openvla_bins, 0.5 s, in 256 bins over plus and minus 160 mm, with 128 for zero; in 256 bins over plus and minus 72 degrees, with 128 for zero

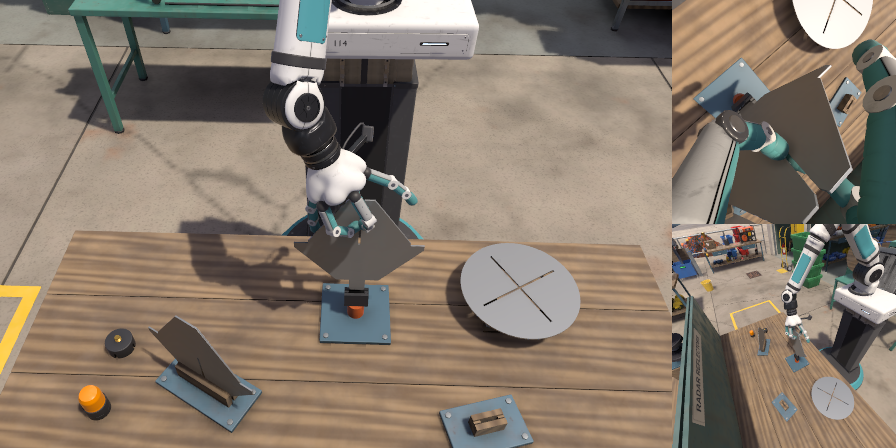R 43 1 948, 41 69 60, -7 68 -73, 1, tips 0 -7 132, 89 -29 145, 6 7 133, -6 7 133, -90 -29 145. Base. Camera 976, 1 -67 -74

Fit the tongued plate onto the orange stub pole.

128 141 142 128 128 128 17 128 128 128 128 128 128 129 127 127 128 128 128 128 128 128 128 128 128
